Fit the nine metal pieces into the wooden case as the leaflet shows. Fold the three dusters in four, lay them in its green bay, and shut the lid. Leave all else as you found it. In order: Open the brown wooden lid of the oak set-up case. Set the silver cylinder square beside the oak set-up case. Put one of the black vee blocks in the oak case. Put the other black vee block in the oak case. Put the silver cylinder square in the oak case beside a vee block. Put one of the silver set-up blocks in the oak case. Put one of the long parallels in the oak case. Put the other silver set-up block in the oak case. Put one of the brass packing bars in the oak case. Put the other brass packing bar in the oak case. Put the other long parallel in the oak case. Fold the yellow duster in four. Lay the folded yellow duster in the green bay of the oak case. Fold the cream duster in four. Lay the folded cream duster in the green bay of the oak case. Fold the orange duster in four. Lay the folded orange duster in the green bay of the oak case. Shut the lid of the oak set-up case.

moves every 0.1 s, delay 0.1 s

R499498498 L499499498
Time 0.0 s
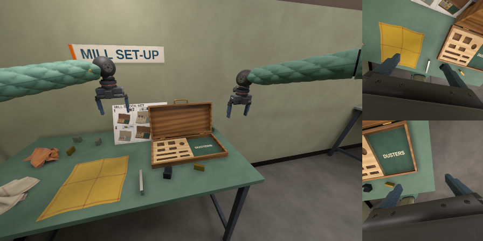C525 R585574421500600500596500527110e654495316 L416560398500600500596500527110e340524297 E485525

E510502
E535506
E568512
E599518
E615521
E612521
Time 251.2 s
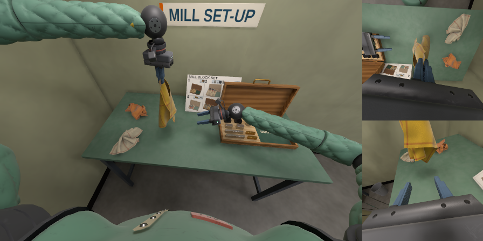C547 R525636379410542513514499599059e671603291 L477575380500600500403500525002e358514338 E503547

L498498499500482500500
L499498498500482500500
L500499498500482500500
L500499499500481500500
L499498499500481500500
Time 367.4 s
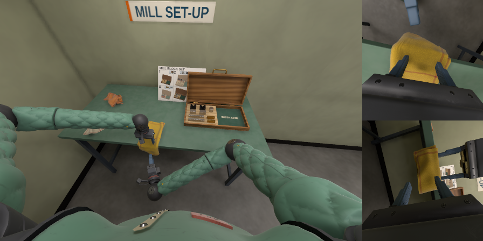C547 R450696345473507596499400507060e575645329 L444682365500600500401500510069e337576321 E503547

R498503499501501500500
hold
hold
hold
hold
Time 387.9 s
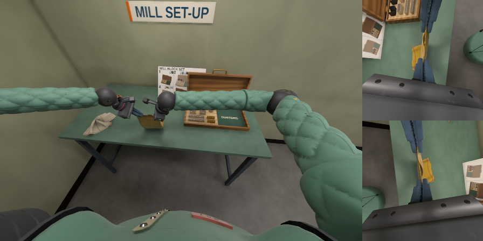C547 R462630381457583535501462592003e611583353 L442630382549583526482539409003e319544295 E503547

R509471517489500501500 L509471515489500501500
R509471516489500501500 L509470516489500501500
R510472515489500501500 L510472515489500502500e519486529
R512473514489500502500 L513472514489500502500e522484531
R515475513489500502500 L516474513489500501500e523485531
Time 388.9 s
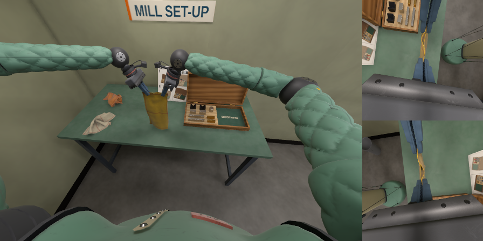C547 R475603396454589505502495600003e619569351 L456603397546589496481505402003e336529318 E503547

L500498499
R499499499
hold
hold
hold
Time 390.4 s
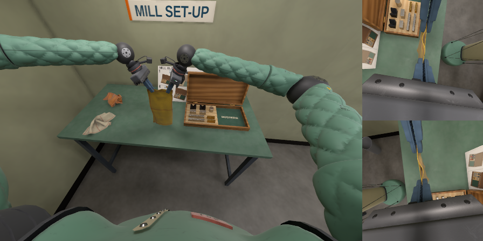C547 R484599398454589505502496600003e627567349 L463599399546588495481504402003e342525323 E503547

R538484504499500500500 L539483504499500500500
R537485504 L537486503e531493527
R537488503499500500500 L538489502e533492527
R539490502499500500500 L539490502499499500500e534494527
R541493500 L541492501e535497527
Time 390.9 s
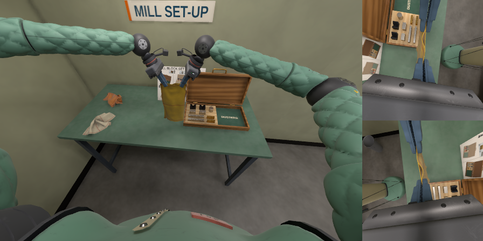C547 R502592401453588503502497600003e638565341 L482592402546589494481503402003e353519335 E503547

R543494500 L543494500500500500500e535497526
R543497500 L543496499e537498526
R541498499 L542498499e535500524
R541498499 L541499499e538501524
R540498499 L540499499e539501523
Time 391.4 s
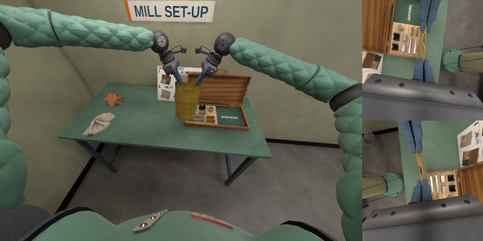C547 R523590401453588503502498600003e652565330 L503590403546589494482502402003e369515345 E503547

R541498499 L540498499e539501522
R540499499 L540498499e539503521
R540499499 L540498499e539504520
R540499499 L540498499e540505519
R540498499 L540498499e540505518
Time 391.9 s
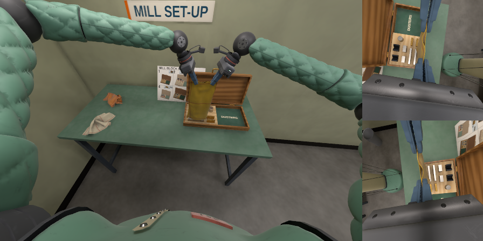C547 R544590402453588502501498600003e663564318 L524590403545589494482502402003e386513354 E503547

R539499499 L539499499e541506517
R538498499 L538499499e540505515
R538498499 L538499499e541507514
R539499500 L539500499e543509514
R539501501 L539501500e542510513
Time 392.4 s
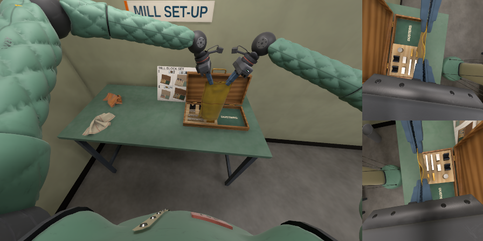C547 R565590402453588502502498600003e672564306 L545590403545589494482502402003e404511361 E503547

R539502501 L539502501e543513513
R540503501 L540503501e545514512
R538505501 L538505501e544514510
R538506502 L538506502e545515509
R537507503 L537507503e544517508
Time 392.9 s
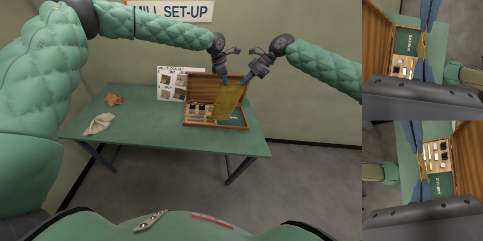C547 R586592403453588502501498600003e678564295 L566592404545589493482502402003e424513365 E503547

R537507503500501499500 L537507503e544519507
R532507502 L532506502e541519506
R527505501 L527505501e536520505
R521503501 L520504501e530516503
R513502500 L514502500
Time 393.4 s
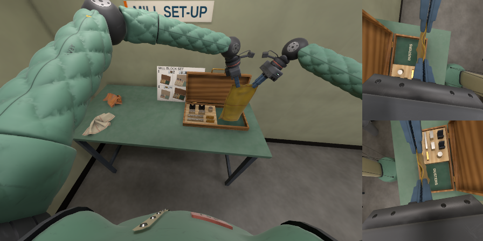C547 R603597405454588503502498600003e681564288 L583597406545589493482502402003e441518367 E503547

R506500500 L506499500
hold
hold
hold
hold
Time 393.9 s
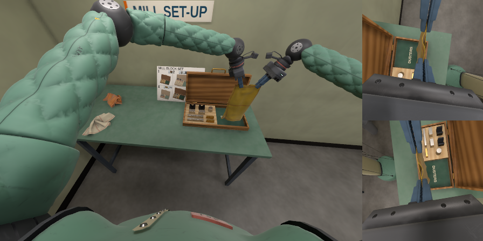C547 R608598405454589503502498600003e682564287 L587598407546589494482502402003e445519367 E503547

hold
hold
hold
hold
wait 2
R497498498 L498498499
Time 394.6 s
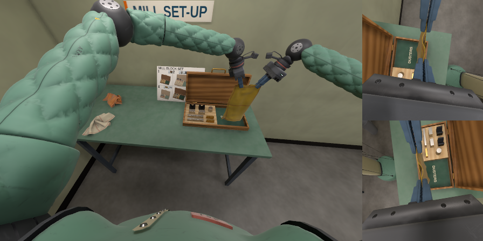C547 R608598405454589503502498600003e682564287 L587598407546589494482502402003e445519367 E503547

R496497498 L496498499
R495497498 L495497498
hold
hold
R499498499
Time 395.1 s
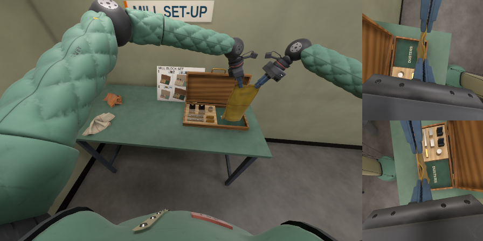C547 R606597405454589503502498600003e682564287 L586597406546589494482502402003e444518367 E503547

hold
hold
hold
hold
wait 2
R500501499500499500500 L500501500
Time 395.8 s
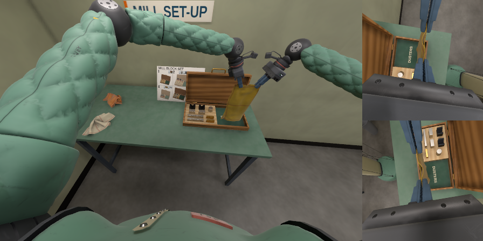C547 R607597405454589503502498600003e682564287 L586598406546589494482502402003e444518367 E503547

R501504499501499501500 L501504501
R502509500 L502509501
R503512501 L503512502
R504515503 L504515503
R504517505500500499500 L505517505e518524504
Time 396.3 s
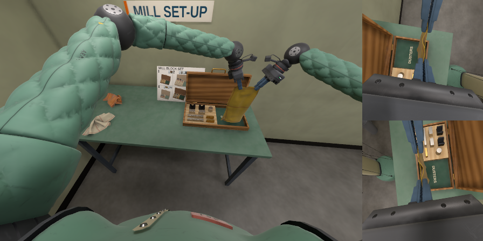C547 R608602406453588503501497600003e682565287 L588602408546589494482502402003e446521368 E503547

R503517508501500499500 L504517508501500499500e517522503
R502516510502500499500 L502516511502500499500e516522503
R501516512 L500516512502500500500e516524503
R500515513502500500500 L500515512503500500500e516524503
R500514514503501500500 L500514514503500500500e516523502
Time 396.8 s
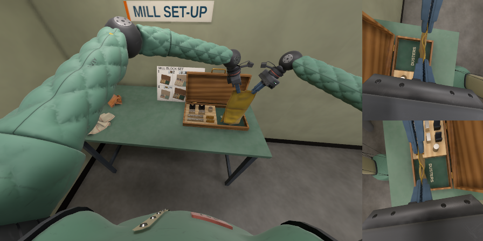C547 R610612411454588504501496600003e680569289 L590612413546589495481504402003e449528369 E503547

R501513514504501499500 L500514514503500499500e516522502
R501513514504500499500 L500514514503500499500e515521501
R500514514504500500500 L500514514504499499500
R500514514503500500500 L501514514504499500500
R501514515503500499500e489509517 L501515514504500500500
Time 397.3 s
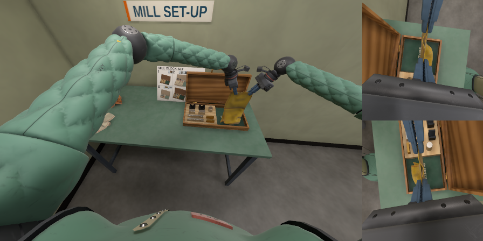C547 R611620419454588510502489599003e678572292 L591620421547588501482510402003e452534370 E503547

R500513515504500499500e490506516 L500514514503500500500
R500514515504500499500e490508514 L500514514504500499500
R500514513504500499500 L500514514504500499500
R501514513504500500500 L500514513504500500500
R501515514504501500500 L500514514504500500500
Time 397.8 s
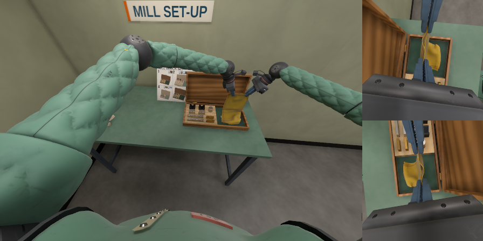C547 R612628427455588515501483599003e675575296 L592629429547588505482516403003e456540370 E503547

R500515514504501499500 L501514513505500499500
R500515514504500499500 L501516513504500499500e520524498
R500514514504500499500 L500514514504500499500e521523498
R501514514504500500500 L500514514504500500500e520526497
R500514513504500500500 L500514513504499500500
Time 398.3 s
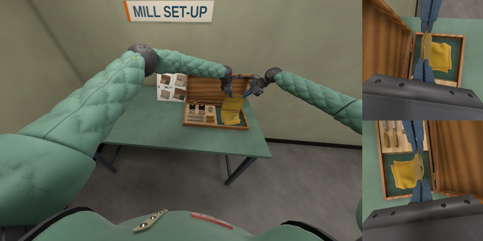C547 R612637435455587521501477597003e672579300 L592638437548587511481523404003e460547370 E503547

R500513511504500499500 L500513511504499500500
R500510509 L500509509503500499500
R500507507502500499500 L500507507503500499500
R499504505502500500500 L499505505
R499501502
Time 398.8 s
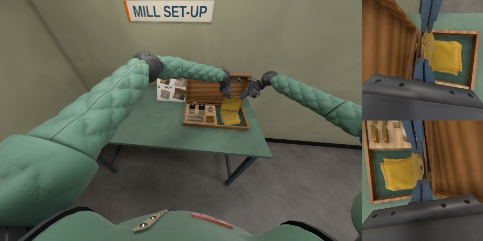C547 R613644440456586525501473596003e669583303 L593644442549586516482527406003e463553369 E503547

hold
hold
hold
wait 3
R498499496501501500500 L499498496501500500500
R498499492 L498499492502500500500
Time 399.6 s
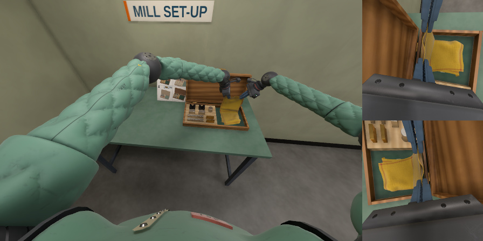C547 R613644441456586526501472596003e669583303 L593645443548586516482528406003e464554369 E503547

R498500487503501499500 L497500487503500500500
R497501484504500499500 L497501483504501500500e505500499
R496504480504500499500 L497503481504501500500
R496506479504500500500 L497505479505500500500
R496509479505500500500 L496509478505500500500
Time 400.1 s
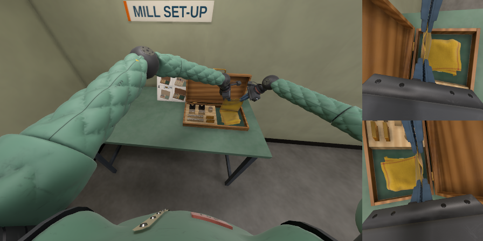C547 R612646435457585530502467594003e673583296 L592646437549585520482533407003e462548369 E503547

R497510480505500500500e506504489 L497510478505500499500e509497499
R497511480504500500500 L497511479504500499500
R497511480504500499500 L496512479504500500500e508506499
R496513480504500499500 L496512480504500500500e501516501
R496513481504500500500 L496513481504500500500e497523502
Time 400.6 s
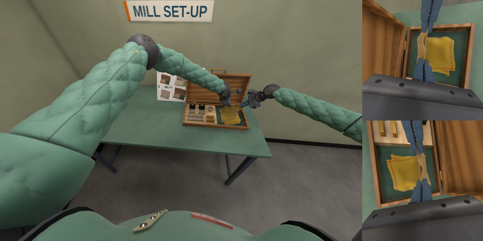C547 R611652425457583537502460592003e678583287 L591652427549583527482540410003e463539369 E503547

R496515482504499500500 L496514482504500499500e495529503
R497514483504500499500 L497516481504500499500e495533503
R496515483504500499500e499505500 L497516482504500499500e494535502
R497515483504500500500e501508493 L497516482504500499500e497531501
R498516483503500500500e499510497 L496516484504500500500e500526500
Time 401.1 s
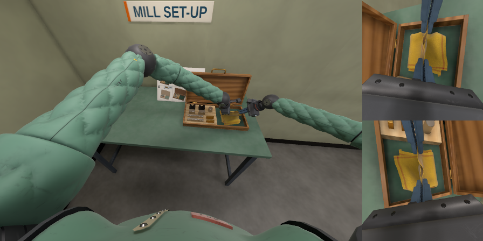C547 R610661416458580543501454589003e681584280 L590660418550580532482546413003e458549370 E503547

R497515483503500500500e500509494 L497515483503500500500e503523498
R497513486503500499500e499508497 L497514485503500500500e504521498
R497512488503500499500 L497513488e505521499
R498509491 L497509491502500499500e506517499
R498505494501500500500 L497506493e507513499
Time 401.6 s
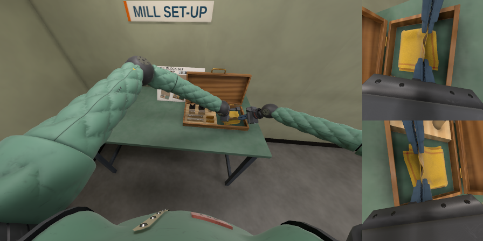C547 R609668409458578547501449586003e683585274 L589668411550578537483551416003e454558371 E503547

R498501496501500500500 L498501496501500500500
hold
hold
hold
hold
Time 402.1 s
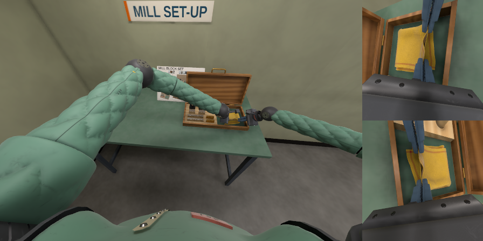C547 R609670408458577548501448585003e684586273 L589670410550578538483552416003e454560371 E503547

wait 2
R499500499 L499501498
R499502499 L499503497
R499503499 L499504497
R499502499500500500523 L498503498500500500523
L498501498
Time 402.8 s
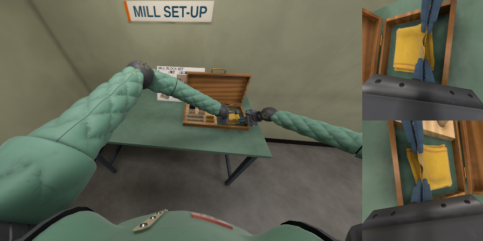C547 R609672408458577548501448585003e683586273 L589672410550578538483552416003e454562371 E503547

R499499499
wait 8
L499499498
hold
hold
hold
R500495497 L495493496
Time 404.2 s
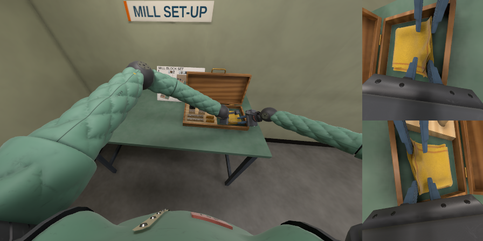C547 R609672408458577548501448585026e683587273 L589673409550578538483552416026e454562371 E503547

R502492495 L491487493
R504488493 L486479489
R504486491 L481474485500500500503
R506483489 L473468484498499502500e484470502
R508480488e501496499 L466465483495498505505e486457501
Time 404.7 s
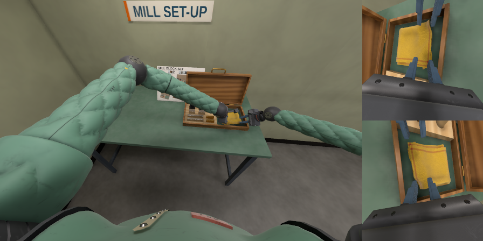C547 R611668405458577548501448585026e685584270 L582664405550578538483552416026e447557372 E503547

R508479487e504492492 L462465483492498507500e488450498
R506480485499500499503 L459467483490498509503e488449496
R505478484497501498500 L458465485490497509500e487452495
R502481484495501498500 L461469485491497509500e487461494
R501487490 L474479490494499506500e493478496
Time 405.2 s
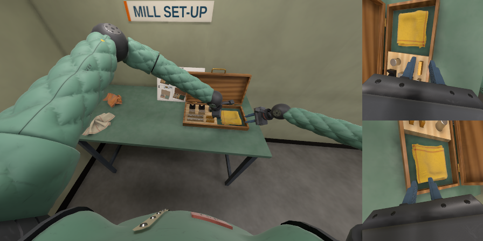C547 R615658398460579546501450587029e688578264 L563647397538588528481537409034e436533371 E503547

L489492495497500503500
hold
hold
R499498499
hold
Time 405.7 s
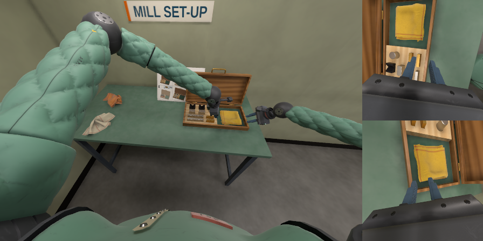C547 R615657397460580544501452588029e689576262 L559644396534591525480533408034e433525369 E503547

hold
hold
hold
hold
hold
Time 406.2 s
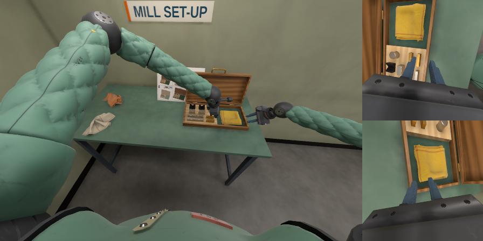C547 R615656397460580544501452588029e689576262 L559643396534591525480533408034e433525370 E503547

R499499499
R499499499 L499499500
hold
hold
hold
R499491493498501498503 L482484492496499503503
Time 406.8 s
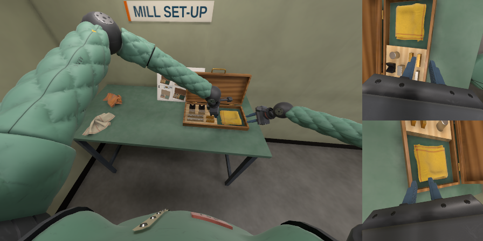C547 R615656397460580544501452588029e689576262 L559643396534591525480533408034e433525369 E503547

R498483486495502497504 L465471487493498507506
R497477481494503496500 L453465486491497509500e474475492
R497478481494502497503 L450472486491497509500e474483493
R498480482494502497500 L449478490493498507500e470489493
R499481483494502497500 L448484495495498505500e465493492
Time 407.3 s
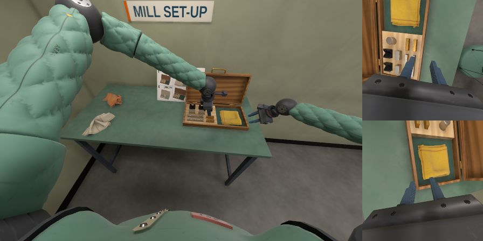C547 R615649391465585539502459591036e690572259 L543632391523596516481520404040e421515366 E503547

R498481483494502497500 L446489499497498504500e462496491
R497481484494502497505 L446492501498498503500e461498490
R494482483493502497500 L446494502498497503500e463501490
R492481483493502496500 L445494501498497503500e462501488
R488482484493502496500 L446494501497498503500e463500487
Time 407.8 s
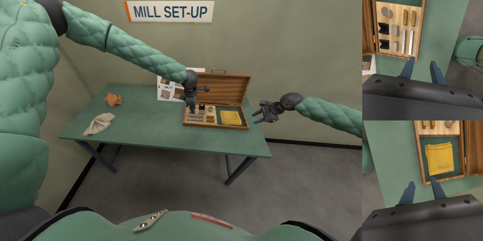C547 R614641382471591531503469595041e692568257 L516627391516598511483514402040e400510359 E503547

R485484485494501496500 L445494501498498503500e461504486
R481486488495501497500 L445494502498498503500e454519486
R479489491496501497500 L445496501498498503500e455523485
R477492493496501497500 L446496502498498503500e461513483
R476493494497500497500 L446494502498498503500e464508481
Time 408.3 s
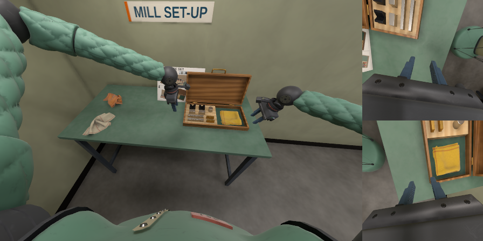C547 R607634376478595523504478597041e692568261 L489625392511599508486509401040e376513350 E503547

R476494495497500497500 L447493501498498503500e461519480
R476495496497500497500 L446494501498498503500e462521479
R476495496497501497500 L445495501498498503500
R475495496497501497500 L445494502498497503500
R475495496497501497500 L446495501498497503500e470515477
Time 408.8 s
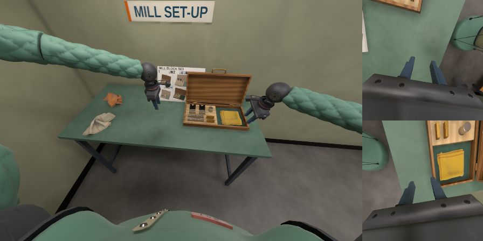C547 R596631374483597517504483598041e689570270 L462622394506600504489505401040e354519337 E503547

R476495496497500497500 L447494502498498503500e470520477
R476495496497500497500 L446496502498498503500e473517477
R475495496497500498500 L445497503498498503500e476511477
R474496496498501498500 L445500503e479508477
R476495496498501497500 L447501504499499501500
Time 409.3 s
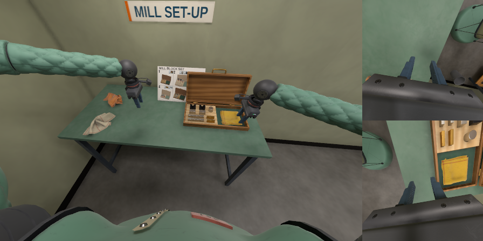C547 R584629373488599512504488599041e685574282 L435621395501600501494501400040e338525322 E503547

R476495496497501497500 L448503504e480518478
R476495496497500497500 L448505505e480527479
R476496496497500497500 L448507506e483521480
R476495496497500497500 L448508506e487515483
R477495496497501498500 L448507506e490510485
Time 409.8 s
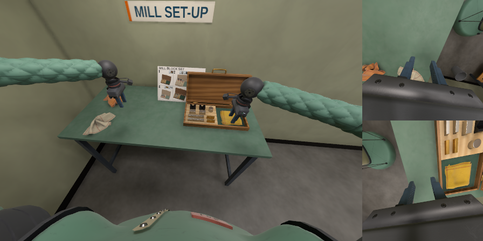C547 R572628371493599508505493600041e679576294 L408623398501600500494500400040e325534307 E503547

R478495496497501498500 L450506506e491508486
R477496495497501497500 L449506506e492509487
R477496496497500497500 L450507505e494508490
R480496496498500498500 L456506505e496506493
R484496497498501498500 L463504504e498505497
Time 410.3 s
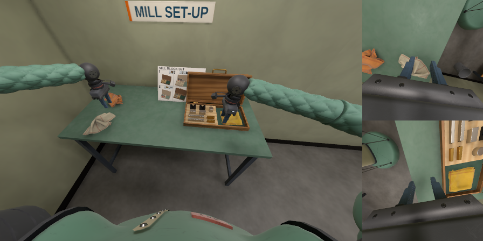C547 R559626369498600502505498600041e671578307 L381628402501600500494500400040e319539295 E503547

R488496497 L473502503e500504501
R493497498499500499500 L481501501e501502503
R497499498 L491499500e503499506
Le504498508
hold
